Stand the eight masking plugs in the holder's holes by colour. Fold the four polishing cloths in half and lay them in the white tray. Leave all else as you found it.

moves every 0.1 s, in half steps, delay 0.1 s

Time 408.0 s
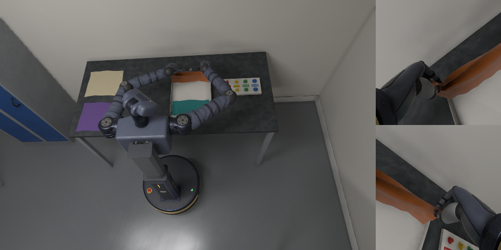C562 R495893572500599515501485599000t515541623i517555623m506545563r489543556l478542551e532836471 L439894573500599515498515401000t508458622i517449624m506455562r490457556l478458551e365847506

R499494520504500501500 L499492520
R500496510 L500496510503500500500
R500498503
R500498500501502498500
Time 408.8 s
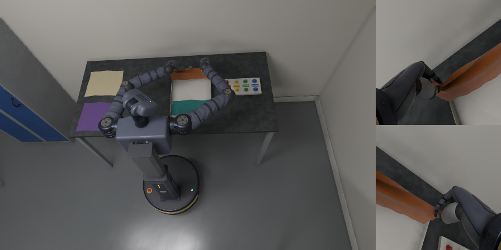C562 R495891576500598517502483598000t515541623i517555623m506545563r489543556l478542551e531836472 L439893577500598517498517402000t508458622i517449624m506455562r490457556l478458551e366847506

hold
hold
hold
hold
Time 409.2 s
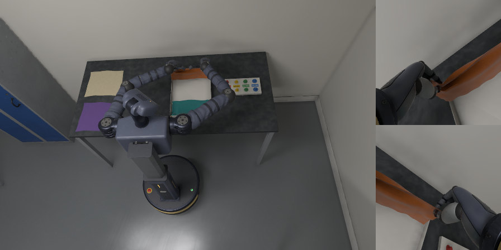C562 R495891576500598517502483598000t515541623i517555623m506545563r489543556l478542551e531836472 L439893576500598517498517402000t508458622i517449624m506455562r490457556l478458551e366847506

hold
hold
hold
hold
hold
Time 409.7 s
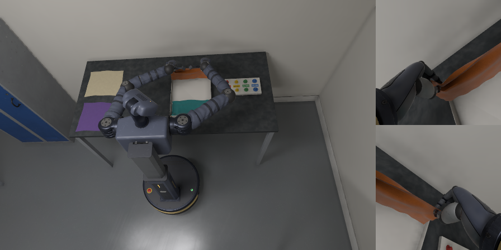C562 R495891576500598517502483598000t515541623i517555623m506545563r489543556l478542551e531836472 L439893576500598517498517402000t508458622i517449624m506455563r490457556l478458551e366847506

hold
hold
hold
hold
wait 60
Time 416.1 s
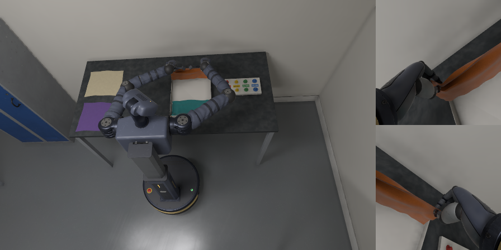C562 R495891576500598517502483598000t515541623i517555623m506545563r489543556l478542551e531836472 L439893576500598517498517402000t508458622i517449624m506455563r490457556l478458551e366847506

hold
hold
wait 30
R502504504503500500500 L499502504503494500500
R504508508506500499500 L502506510504488501500
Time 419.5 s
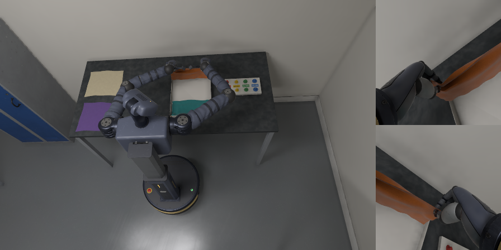C562 R495892576500598518502482598000t515541623i517555623m506545563r489543556l478542551e531837472 L439893577500598518500518402000t508458622i517449624m506455562r490457556l478458551e367847506

R506514508506500499500 L504512511506480499500
R506518505508500499500 L504516511507476501500
R504522501507500501500 L503518505507476501500
R502524494504500501500 L501520498507476501500
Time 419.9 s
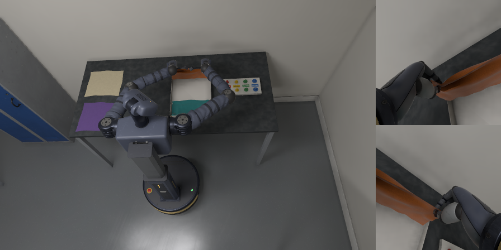C562 R496896578500597523502477597000t515541623i517555623m506545563r489543556l478542551e531839472 L440897579496597523518523404000t508458622i517449624m506455562r490457556l478458551e375849503

R503524487503500500500 L502524491504478501500
R504524480 L503524484502480501500
R503522474 L502522478500482500500
R501520470 L502522473500486500500
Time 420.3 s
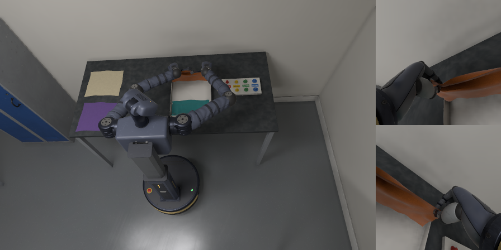C562 R497901573500597525501475597000t515541623i517555623m506545563r489543556l478542551e533842469 L440902576492597523532524408000t508458622i517449624m506455562r490457556l478458551e382851500

R498518467 L500520469500488500500
R498518465 L498518467500490500500
R498520465 L498518465499492502500e496506499
R498522465 L498518465499492502500
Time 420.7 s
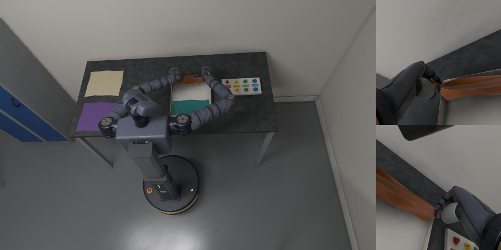C562 R497905566501597524501476597000t515541623i517555623m506545563r489543556l478542551e536843464 L440906569491597522537524410000t508458622i517449624m506455562r490457556l478458551e382854500

R498522465 L500520466
R498526467 L500524466500498500500
R498528467 L498526467
R498530467 L498530467
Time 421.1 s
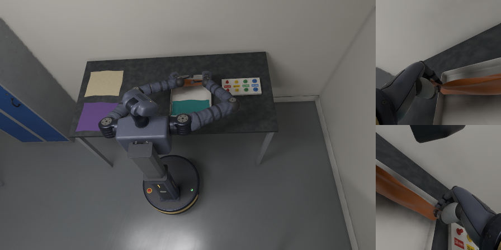C562 R496911559500597525501475597000t515541623i517555623m506545563r489543556l478542551e538845459 L440911562490597522540525412000t508458622i517449624m506455562r490457556l478458551e380858499

R500532469 L498530467
R499530470 L500530469e492534491
R499528470 L499528470
R500528472 L499528470
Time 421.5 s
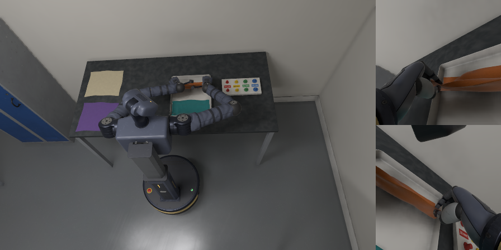C562 R496918552500597524501476597000t515541623i517555623m506545563r489543556l478542551e539847455 L440918554490597522540524411000t508458622i517449624m506455562r490457556l478458551e378864498

R500526472 L499524473500504500500
R499526473e505500488 L497524472
R499524473 L497524472499504502500e489526491
R499522476 L500522474500506500500e489534488
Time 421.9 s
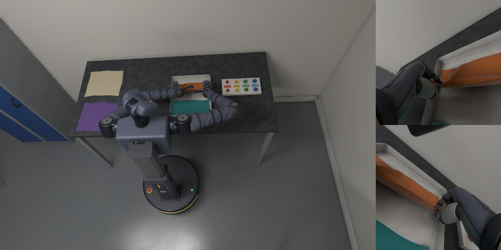C562 R496924546500597524501476597000t515541623i517555623m506545563r489543556l478542551e540848453 L440923548491597522537524410000t508458622i517449624m506455562r490457556l478458551e376868497

R499518479 L501520477500506500500e488526490
R500514482 L498518480500504500500
R500514482 L498516483500504500500
R500512484 L500514484500504500500
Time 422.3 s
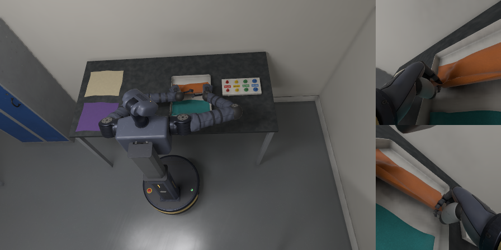C562 R496927542500597524501476597000t515541623i517555623m506545563r489543556l478542551e541849451 L440927544491597523534524409000t508458622i517449624m506455562r490457556l478458551e374873495

R500508490 L499508489500504500500
R499504494 L498504493e494512495
hold
hold
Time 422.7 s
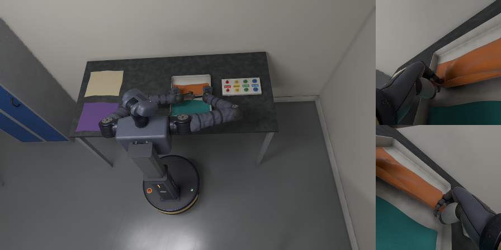C562 R496928541500597524501476597000t515541623i517555623m506545563r489543556l478542551e541849450 L439928543492597523532524408000t508458622i517449624m506455562r490457556l478458551e372875494

R501500498
L500500500
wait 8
L500498500496508499500t509484494i503516492m500500501
L499496502491516498500t508495498i501505497m500502503r500500503l501502502
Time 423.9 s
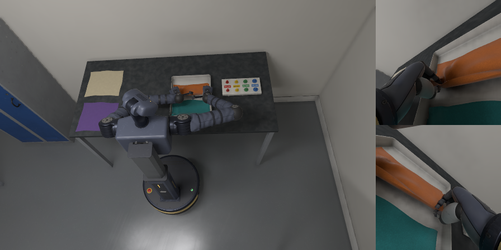C562 R496928540500597524501476597000t515541623i517555623m506545563r489543556l478542551e541849450 L440928543492597523531524408000t508458622i517449624m506455563r490457556l478458551e372875495

L496494502491520498500t508508502i499491501m500500506r500502507l501502506
L497494500493518496500t507514502i498486501m500500507r500502506
L500496500494510498500t507515503i497485502m500500507
Lt502509501i498491501m500500504r500500502l500500502
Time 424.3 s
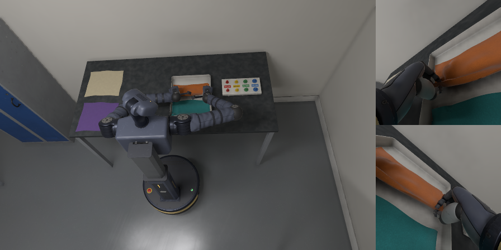C562 R496928540500597524501476597000t515541623i517555623m506545563r489543556l478542551e541849450 L439927543496598518520518404004t515467624i516439625m506456569r490459562l479460556e366874496

Lt500503500i499497500m500500502r500500502l500500502
Lm500500502r500500502
Lt499499500i500501500r500500502
Ll500500501
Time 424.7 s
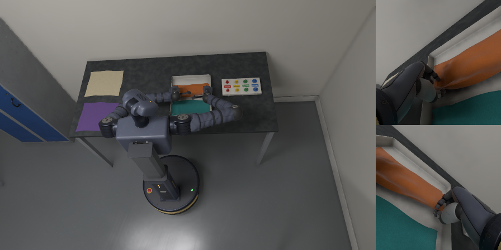C562 R496928540500597524501476597000t515541623i517555623m506545563r489543556l478542551e541849450 L440927543496599517519517403012t515472624i515434625m506456574r490459565l478460559e366874496

Lr500501501
Lr500501501l501501501
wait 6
L498500499503502500500
L494500498504508501500
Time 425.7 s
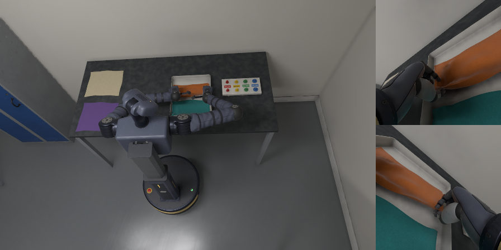C562 R496928540500597524501476597000t515541623i517555623m506545563r489543556l478542551e541849450 L440927543497598518519518403011t515472624i515435626m506456574r490460566l479461560e366874496

L491500495507514501500
L489498494508518499500e467508502
L489498494507518501500e468518495
L493500496504510501500e481516495
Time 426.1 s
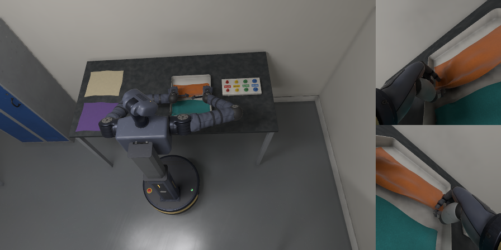C562 R496928540500597524501476597000t515541623i517555623m506545563r489543556l478542551e541849450 L438927542498597523507523403011t515472624i515435626m506456574r490460566l479461560e360876496

L498500499
hold
hold
hold
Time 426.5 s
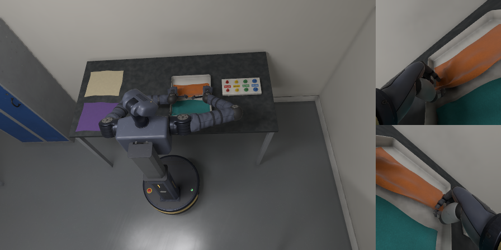C562 R496928540500597524501476597000t515541623i517555623m506545563r489543556l478542551e541849450 L438927542498597524506524403011t515472624i515435626m506456574r490460566l479461560e359877496

hold
Lt500496500i500505500
Lt500495500i500506500
Li501506500
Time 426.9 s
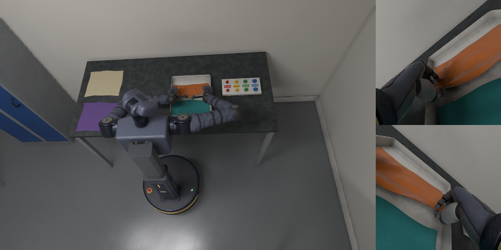C562 R496928540500597524501476597000t515541623i517555623m506545563r489543556l478542551e541849450 L437927542499597524506524403007t515469624i515438626m506456574r490460566l479461560e359877496

Lt500496500i501506500
Lt500496500i501506500
Lt500496500i501506500
Lt500496500i501506499
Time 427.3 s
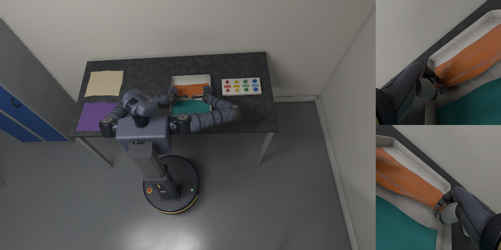C562 R496928540500597524501476597000t515541623i517555623m506545563r489543556l478542551e541849450 L437927542499597524506524403000t515464624i517446626m506456574r490460566l479461560e359877496

Lt500496500i501506499
Lt500495500i501506499
Lt500494500
Lt500493499
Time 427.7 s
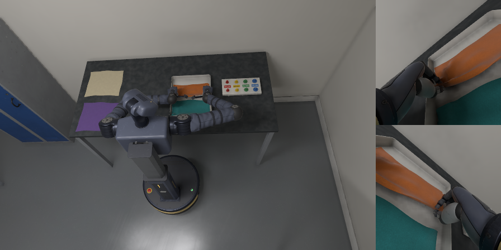C562 R496928540500597524501476597000t515541623i517555623m506545563r489543556l478542551e541849450 L438927542499597524506524403000t515462626i517447626m506456574r490460566l479461560e359877496

Lt500494498
Lt501489496i501511496m500500498r500500498l500499498
Lt501484494i502517494m500500497r500500497l500500497
Lt502482493i503517493m500500497l501500497
Lm500500497r500500497l501500497
Lm500500497r500500497
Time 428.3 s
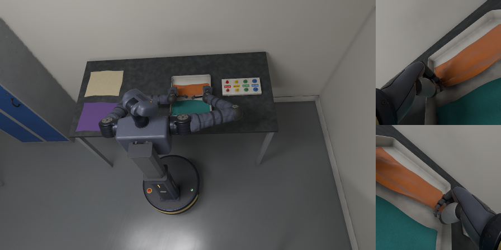C562 R496928540500597524501476597000t515541623i517555623m506545563r489543556l478542551e541849450 L438927542499597524506524403000t515462625i516448626m506456571r490460563l479461557e359877496

Lm500500497l500500498
R500498500 L500498500m500500497r500500497l500500498
R499494502 L500496500m500500497l500500498
R499492502497500500500 L500492500m500500497r500499497l500499498
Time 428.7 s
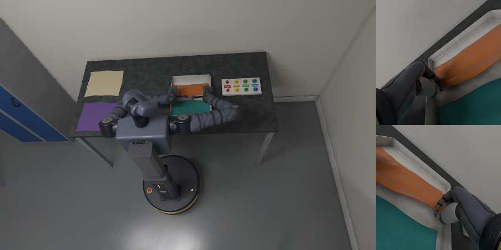C562 R496927541500597524501476597000t515541623i517555623m506545563r489543556l478542551e541849450 L438926542498597524506524403000t515462625i517448626m507456566r490460559l479461553e359876496

R499488502 L500488503497502500500m500500497l500499498
R499486502 L500486503r500499498
R500486503498500499500 L500486503m500499498r500499498l500499499
R500484503497500500500 L502484504498502499500l500499499
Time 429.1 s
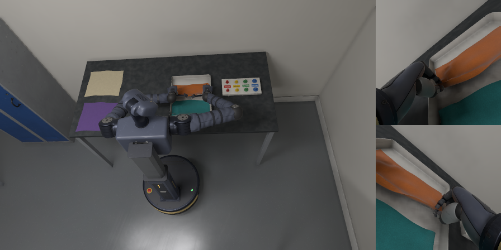C562 R496924541501597522501478597000t515541623i517555623m506545563r489543556l478542551e541848450 L438923542499597522505522403000t515462625i517448626m507455563r490459557l478459552e359875497

R499480504 L502482507r499499499
R498478506 L502478507497504500500r499498499l500499499
R498478506498500499500 L501478506
R499482504 L501482506500502500500
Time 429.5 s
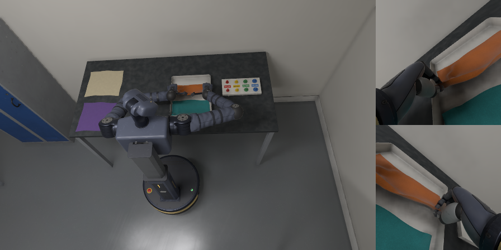C562 R496920542500598521501479598000t515541623i517555623m506545563r489543556l478542551e542846450 L438919544499598521503521402000t515462625i517448626m507455563r490457556l478458551e358873498

R499486504 L501488506
R500492503 L500492503
hold
hold
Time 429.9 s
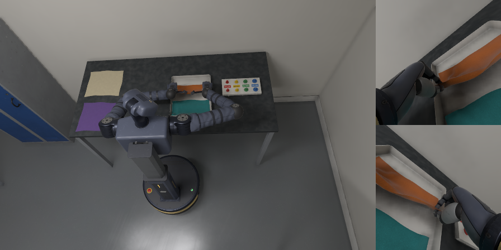C562 R496919543501598521501479598000t515541623i517555623m506545563r489543556l478542551e542846450 L438918544499598521502521402000t515462625i517448626m507455563r490457556l478458550e358872499

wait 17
R500498500499500502500 L500498500
R500488503497500500500 L499490502497500500500
R500478503497500500500 L497478503496502499500
R501466506494500501500 L498466506494500501500
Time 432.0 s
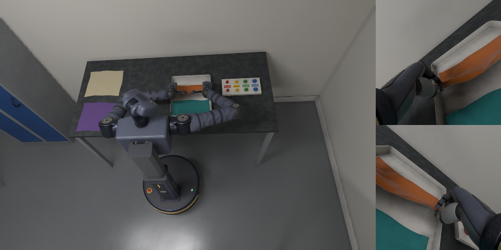C562 R496917543500598520501480598000t515541623i517555623m506545563r489543556l478542551e542845450 L438916544499598520502520402000t515462625i517448626m507455563r490457556l478458550e358871499

R499460507493500499500 L499460507493500499500e501474511
R501456508493500499500 L499458507493500499500e500472513
R500456510494500501500 L498456509493500499500
R500454510494500501500 L498456509494500501500
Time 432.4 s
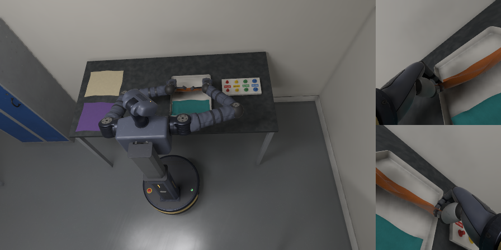C562 R496908544500599515502485599000t515541623i517555623m506545563r489543556l478542551e542842450 L438908546500599515502515401000t515462625i517448626m507455563r490457556l478458550e358866502

R501454508494500501500e499478507 L498452509494500501500
R501456508496500499500e498480509 L498456509
R500460510496500499500 L497464510497500500500
R499478514 L497482513497500500500
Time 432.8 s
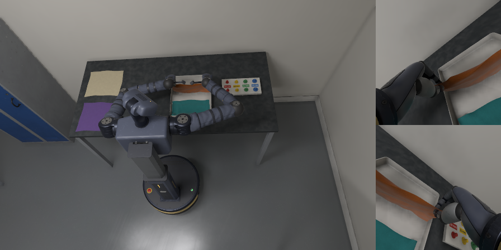C562 R496898547500599511502489599000t515541623i517555623m506545563r489543556l478542551e542838452 L437897548500599511502511401000t515462625i517448626m507455563r490457556l478458550e358861503

R499498520 L499500520
R500520526 L501522527e502488504
R501532530 L500534531e501484506
R500534534 L500534534e503482505
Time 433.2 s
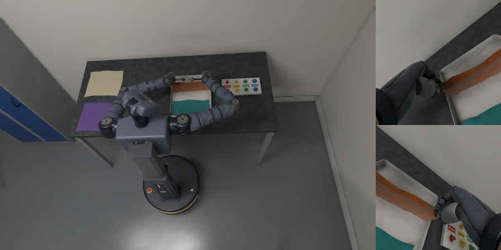C562 R496901552500599511501489599000t515541623i517555623m506545563r489543556l478542551e540840456 L437901553499599510502510401000t515462625i517448626m507455563r490457556l478458550e359859504

R499532536 L499530536e505482504
R499528536503500500500 L499524538503500500500e507490501
R501522537 L499522538
R501518540504500501500 L501520537504500498500
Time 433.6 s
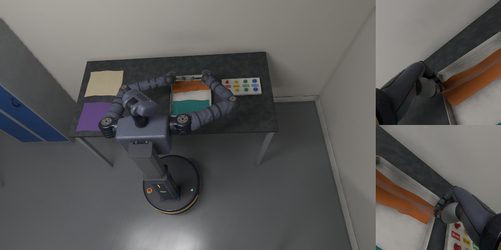C562 R496906559500599511501489599000t515541623i517555623m506545563r489543556l478542551e536842463 L437906561499599511502511401000t515462625i517448626m507455563r490457556l478458550e361857504

R500514541506500499500 L502516538506500499500
R501508540 L501508540
R501502537504500501500 L499500538506500499500
R501496537506500499500 L499494536
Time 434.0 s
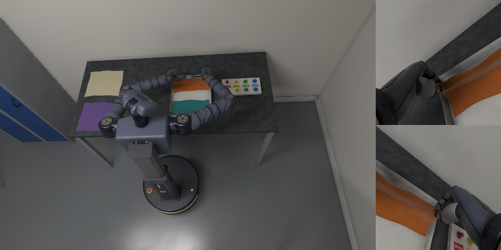C562 R497909569500599514501486599000t515541623i517555623m506545563r489543556l478542551e533844469 L438909571499599515502515401000t515462625i517448626m507455563r490457556l478458550e365858504

R500490534506500499500 L499490533506500499500
R500486528506500499500 L500486528506500499500
R501484521506500499500 L501484521506500499500
R500476518506500499500 L500478516506500499500
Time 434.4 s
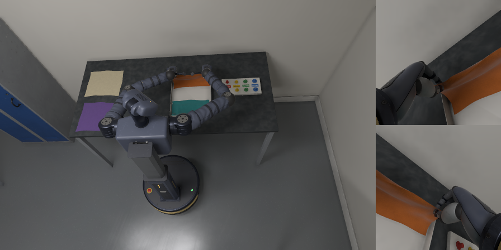C562 R497907576500598518501482598000t515541623i517555623m506545563r489543556l478542551e531845472 L438906577500598518502518402000t515462625i517448626m507455563r490457556l478458550e368856504

R499468514507500501500 L500470516507500501500
R498460512507500501500 L500460513507500501500e501476506
R501458508506500499500 L499456507506500499500e496474507
R500462503506500499500 L499462504506500499500
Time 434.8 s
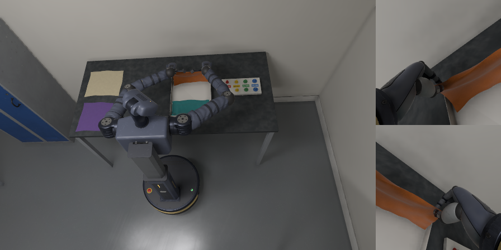C562 R497900579500598522501478597000t515541623i517555623m506545563r489543556l478542551e531843472 L438899580499597522502522403000t515462625i517448626m507455563r490457556l478458550e368852505

R500472500 L499474502
R500484500 L500486500
hold
hold
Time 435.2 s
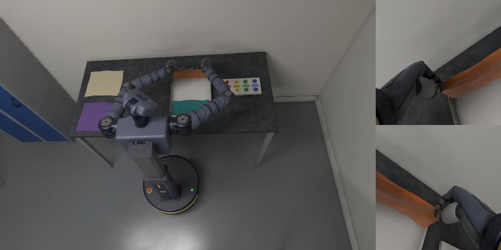C562 R497895579500597524501476597000t515541623i517555623m506545563r489543556l478542551e531841472 L438895580500597524502524403000t515462625i517448626m507455563r490457556l478458550e367850505

hold
hold
hold
hold
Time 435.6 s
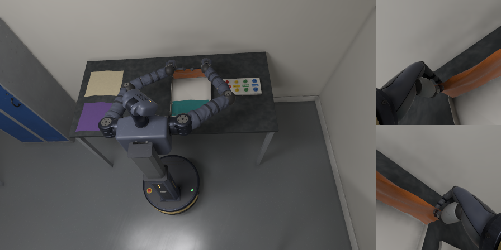C562 R497895579500597524501476597000t515541623i517555623m506545563r489543556l478542551e531842472 L438895580500597524502524403000t515462625i517448626m507455563r490457556l478458550e367850505

hold
hold
R500500500
hold
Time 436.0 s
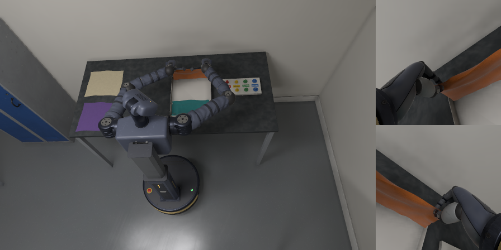C562 R497895579500597524501476597000t515541623i517554623m506545563r489543556l478542551e531842472 L438895580500597524502524403000t515462625i517448626m507455563r490457556l478458550e367850505

hold
hold
hold
hold
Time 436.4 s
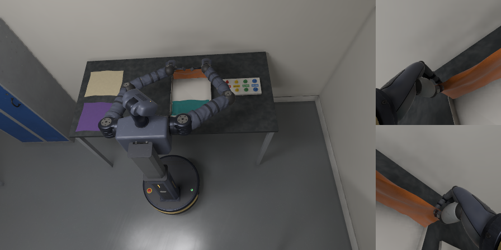C562 R497895579500597524501476597000t515541623i517554623m506545563r489543556l478542551e531842472 L438895580500597524502524403000t515462625i517448626m507455563r490457556l478458550e367850505

hold
hold
hold
hold
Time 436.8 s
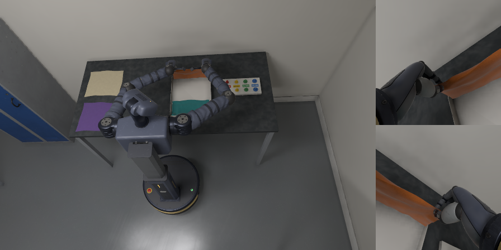C562 R497895579500597524501476597000t515541623i517554623m506545563r489543556l478542551e531842472 L438895580500597524502524403000t515462625i517448626m507455563r490457556l478458550e367850505

hold
hold
hold
hold
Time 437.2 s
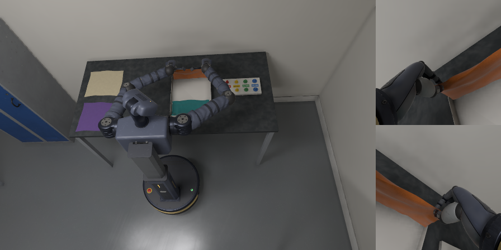C562 R497895579500597524501476597000t515541623i517554623m506545563r489543556l478542551e531842472 L438895580500597524502524403000t515462625i517448626m507455563r490457556l478458550e367850505

hold
hold
hold
hold
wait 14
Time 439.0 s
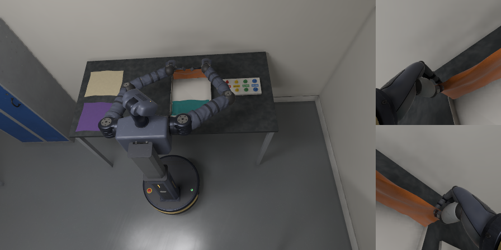C562 R497895579500597524501476597000t515541623i517554623m506545563r489543556l478542551e531842472 L438895580500597524502524403000t515462625i517448626m507455563r490457556l478458550e367850505

hold
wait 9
R498504499 L497506497500498500500
R497510495 L495512496500496500500
R495516491 L496516492500494500500
